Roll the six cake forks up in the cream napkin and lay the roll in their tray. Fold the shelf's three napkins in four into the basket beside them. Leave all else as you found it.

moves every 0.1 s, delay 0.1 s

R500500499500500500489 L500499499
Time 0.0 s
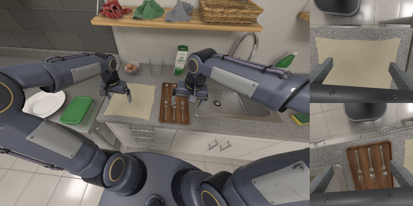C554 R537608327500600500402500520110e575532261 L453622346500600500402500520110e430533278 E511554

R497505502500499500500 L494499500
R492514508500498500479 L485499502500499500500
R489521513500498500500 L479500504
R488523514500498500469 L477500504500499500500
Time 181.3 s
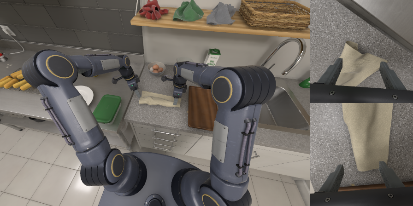C554 R534642362500600500520500598069e549545295 L474640376526597498474509596073e432547312 E511554

R497500498500499500504 L505502491504518497504
R497500498 L506502492504518498500
R497500498 L507503493504517498503
R497501497 L507503492504518498500
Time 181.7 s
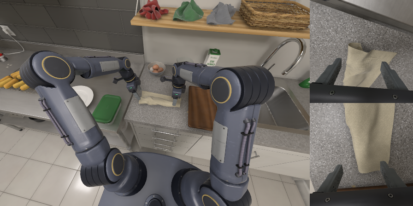C554 R533642362501600500519500598073e549545295 L476641373528596496500504600080e430548312 E511554

R498501498 L506503492503516498500
R499500498 L504502495502510498500
R500500499500500501503
hold
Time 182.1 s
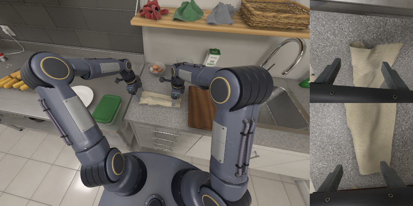C554 R532642361500600500519500598073e548545295 L478643371531595494519500598080e428549313 E511554

R501499499
hold
hold
hold
R500504500500500500496 L505504497500500500496
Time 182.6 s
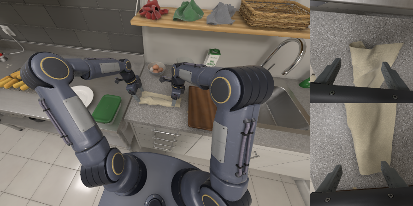C554 R532642362500600500519501598076e548545295 L478643371531595494519500598080e428549313 E511554

R499509500 L508509496
R498512501 L509511495
R498511501 L507510496
R499511500 L506511497
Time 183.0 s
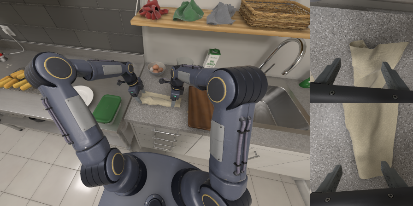C554 R531646362500600499519501598074e547547297 L481646369531595494519500598076e429550314 E511554

R500511499501500500496 L504511497500500500496
R500511499 L502510498
R501510499500500500496 L501510499500500500496
R501511499 L501510499
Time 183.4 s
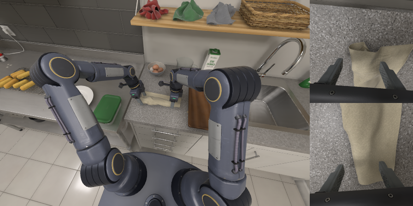C554 R531651362500600500519500598064e546548299 L482651369531595494519500598068e429552317 E511554

R500511499500500500496 L501510499
R500511499 L500509499
R501510499 L500509499
R501507499
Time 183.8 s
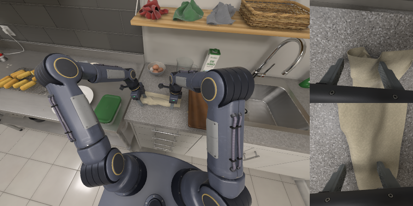C554 R531656363500600500519500598060e546550301 L482656369531595494519500598068e429554319 E511554

hold
hold
R501499499500500500496 L500500498500500501496
hold
L500500499500500500500
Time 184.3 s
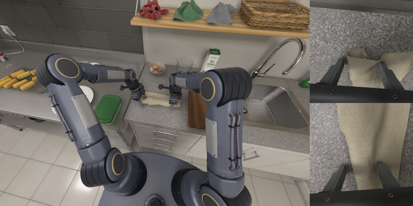C554 R531657363500600500519500598060e545551302 L482657369530595494519500598068e430554319 E511554

R500499499500500500496
L501500499500500500496
hold
hold
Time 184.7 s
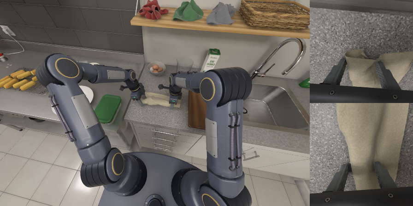C554 R531657363500600499519501598052e545551302 L482657369531595494519499598060e430554319 E511554

R501499498501500500496 L500500498500500500496
hold
R501499499500500500496 L501500498499500500496
L501500499
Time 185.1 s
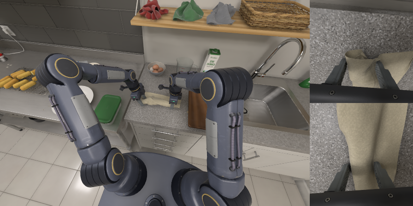C554 R531657362500600500519500598048e545551301 L482657369531595495519499598056e429554319 E511554

L501500499500500500497
hold
hold
hold
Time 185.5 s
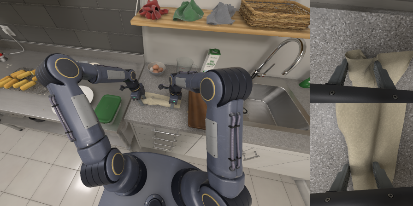C554 R531657362500600500519500598044e545551302 L482657369531595495519499598049e430554319 E511554

hold
hold
L501500499500500500503
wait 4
L500500498499500500497
hold
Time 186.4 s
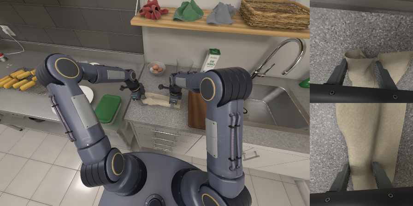C554 R531657362500600500519500598044e545551302 L482657369531595495519499598052e430554319 E511554

hold
L501500499500500501509
hold
L501500499500500500500
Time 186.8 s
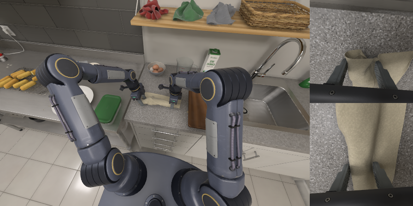C554 R531657362500600500519500598044e545551302 L482657369530595494519500598052e430554319 E511554

hold
hold
hold
hold
hold
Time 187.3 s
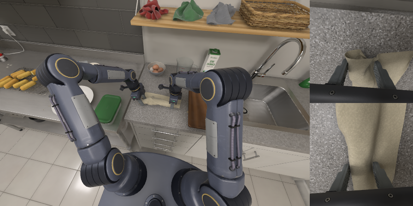C554 R531657362500600500519500598044e545551302 L482657369531595494519500598049e430554319 E511554

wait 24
R500500499500500500496 L500500499500500500496
hold
hold
R501499499
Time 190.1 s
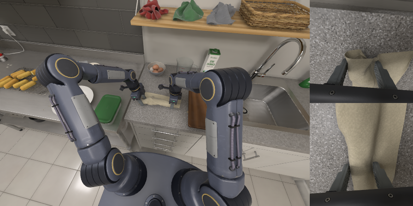C554 R531657362500600500519500598043e545551302 L482657369531595494519500598051e429554319 E511554

R501499499500500500496
L501500498500500500496
hold
L500500499500500501497
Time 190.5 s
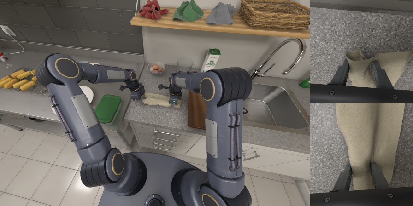C554 R531657362500600499519500598036e545551302 L482657369531595495519499598043e429554319 E511554

L500500499
hold
hold
R500499499501500500496 L501500499500500500496
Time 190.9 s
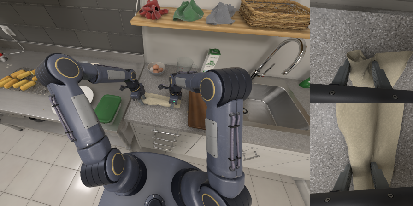C554 R531657362500600499519501598036e545551302 L482657369530595495519499598040e430554319 E511554

hold
R501499499500500500500 L501500498499500500497
R501500499500500500496
hold
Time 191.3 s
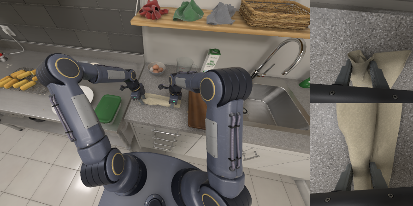C554 R531657363500600500519500598028e545551302 L482657369530595494519500598033e430554319 E511554

L500500499
hold
R500499499500500500496 L501500499500500500496
hold
R501499499500500500496 L501500498500500500496
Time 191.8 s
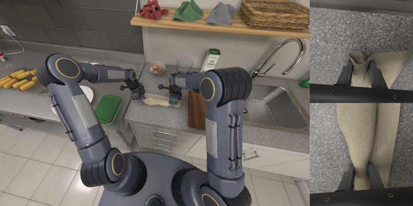C554 R531657362500600500519500598024e545551302 L482657369530595494519500598029e430554320 E511554

hold
hold
L500500499
R500499499500500500496 L500500499500500500496
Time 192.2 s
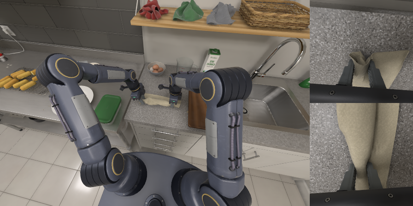C554 R531657362500600500519500598020e545551302 L482657369530595494519500598026e430554319 E511554

hold
R500500499500500500497 L501500498500500500496
hold
L501500499500500500497
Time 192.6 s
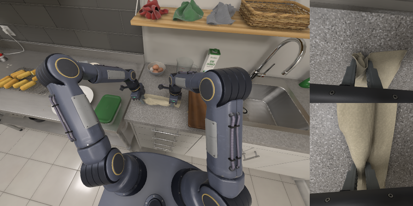C554 R531657363500600500519500598014e545551302 L482657369530595494519500598018e430554319 E511554

L500500499
hold
hold
R501499499500500500496 L501500499500500500496
hold
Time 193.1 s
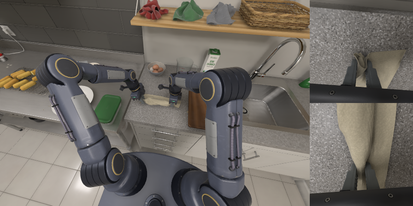C554 R531657363500600500519500598014e545551302 L482657369531595494519500598015e430554319 E511554

L500500498500500500497
hold
R500500498500500500497
hold
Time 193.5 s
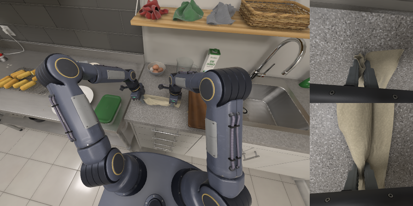C554 R531657363500600500519500598010e545551302 L482657369531595494519500598009e429554319 E511554

hold
R501499499500500500497 L500500499500500501497
hold
hold
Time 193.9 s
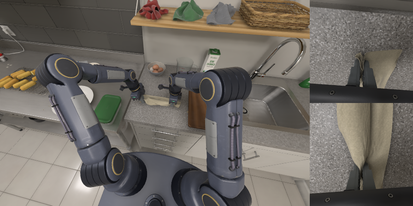C554 R531657362500600500519500598005e545551302 L482657369531595494519500598005e430554319 E511554

R501500499
hold
R501500499500500500506
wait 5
R501496499 L500497499
R501492499 L500493499
R501489499 L501490499
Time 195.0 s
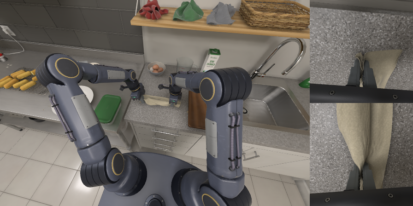C554 R531657362500600499519501598005e545551301 L482656369530595494519500598005e430554319 E511554

R501490498 L501490499
R501490499 L500490499
R500489499 L500490499
R500489499 L500490499
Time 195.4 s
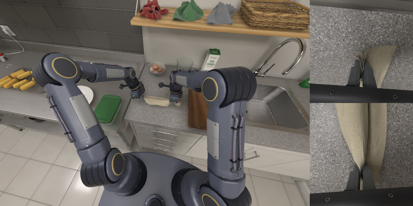C554 R531653362500600499519500598005e546549300 L482653369530595494519500598005e430552317 E511554

R501490499 L500490499
R501490499 L500489499
R501489499 L500489499
R501489499 L500490500500500500506
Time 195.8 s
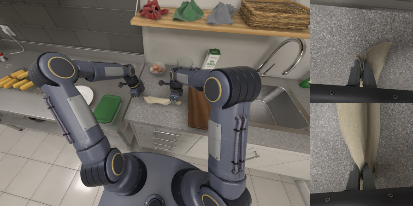C554 R531649362500600499519500598005e546548298 L482649369530595494519500598005e429551316 E511554

R501490499 L501491499
L501494499
hold
R501499499
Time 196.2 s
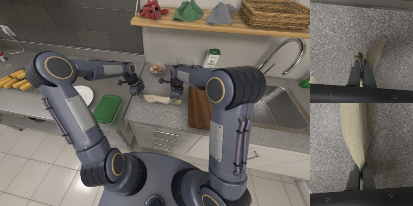C554 R531645362500600500519500598005e547547297 L482646369530595494519500598004e429550314 E511554

hold
hold
hold
hold
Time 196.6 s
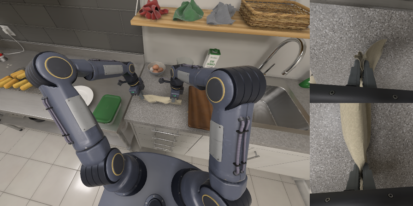C554 R531645362500600499519500598005e547547297 L482646369530595494519500598004e429550314 E511554

hold
hold
hold
hold
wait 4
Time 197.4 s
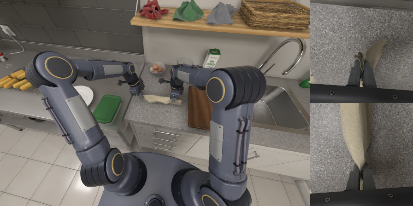C554 R531645362500600499519500598005e547547297 L482646369530595494519500598004e429550314 E511554

R501499498501500500492 L500498499500500500492
R502499498 L499498499
hold
R502499499 L499499499
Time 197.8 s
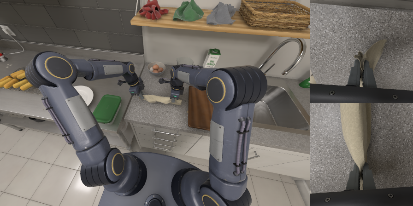C554 R531645362501600500519500598005e547546296 L482646369530595494519500598004e429550314 E511554

R503499499 L498499499
hold
R502499498 L499499499
R502499498 L499499499
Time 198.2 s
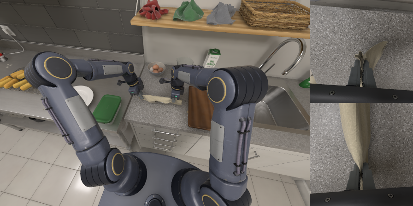C554 R532645362500600500519500598004e547546296 L481646369530595494519500598004e429550314 E511554

hold
hold
L500498499
hold
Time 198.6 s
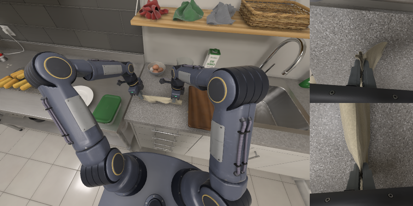C554 R532645362500600500519500598004e547546296 L481646369530595494519500598004e429550314 E511554

hold
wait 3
R501502501 L501502501
R500504503 L503504502
R499506503 L504506502
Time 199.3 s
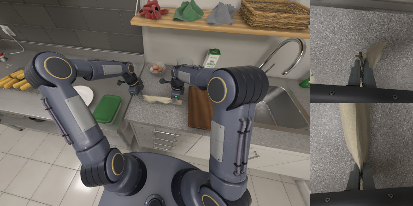C554 R532646362500600500519500598004e547546297 L481646370530595494519500598004e429550315 E511554

R498506501 L503506501
R498506500 L503506500
R499506500 L503505499
R499507499 L503506498
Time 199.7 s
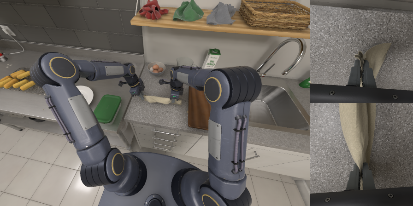C554 R531649364501600500519500598004e546548298 L482649371530595494519500598004e430552317 E511554

R499508498 L502507498
R499507496 L501507496
R499507495 L500506495
R498507494 L500506493
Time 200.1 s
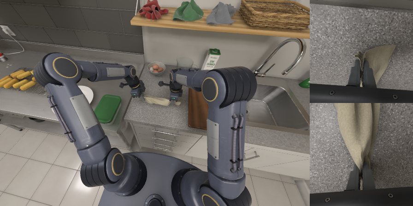C554 R531652363501600500519500598004e546549300 L483652370530595494519500598004e430553318 E511554

R498508493 L500507493
R498508492 L499507491
R499507491 L499507491
R499504494
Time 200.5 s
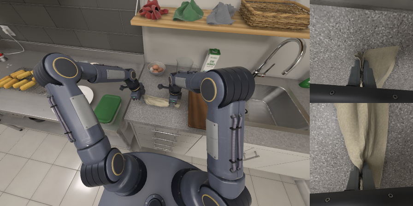C554 R530656361501600500519500598004e545549300 L482655367530595494519500598004e430553318 E511554

R500502497 L500501497
hold
R501500499
hold
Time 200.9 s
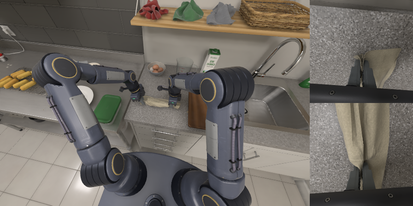C554 R530657360500600500519500598004e544549300 L482656366530595494519500598004e429553318 E511554

R501499499500500500510 L501500499500500500510
R501500500500500500505 L501500500500500500506
R501500501500500500514 L501500501500500500516
R501500502 L501500502
R501499502500500500521 L501500502500500500520
R501499502 L501500502
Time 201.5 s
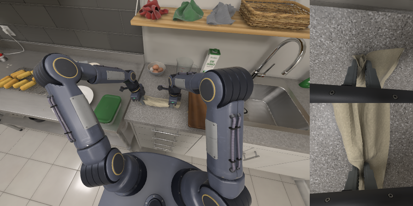C554 R530657361500600500519500598016e544550300 L482656367530595494519500598016e429553318 E511554

R501499501500500500514 L501500501500500500516
R501500501 L501500501
R501500501500500500509 L501500501500500500510
R501499501
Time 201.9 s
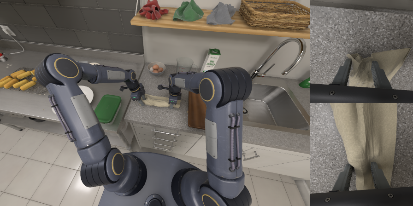C554 R530657362501600500519500598044e544550301 L482657368530595494519500598046e430554319 E511554

R500498501 L501499500
R501494500 L500495501501500502500
R501489500 L499490501501500504500
R502482499 L498483500502500505500
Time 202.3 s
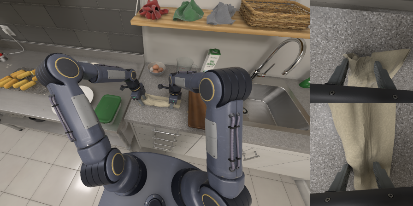C554 R530656362501600500519500598046e545551301 L482656369529596494519500598049e430554319 E511554

R503479499 L498479500501500505500
R503479499 L497480501501500505500
R504482500500500500496 L497483502501500505496
R505487500 L497488503501500505500
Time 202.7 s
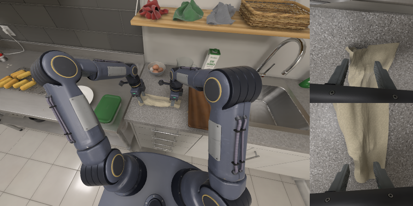C554 R531648362500600500519500598046e546548298 L481648370522598496519500598049e432550316 E511554

R507492501500500500493 L496492504501500505491
R509494503 L496494507501500506500
R511495504500500500496 L497494510501500506496
R513495506 L497495512501500505500
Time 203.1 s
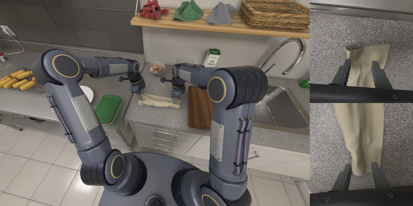C554 R534644364501600500519500598035e548546297 L479645372514599497519500598036e435548315 E511554

R514495507500500500496 L496496514502500505496
R516496508 L496496516502500506500
R518497509500500500496 L497496518501500506495
R520498510 L497498520501500506500
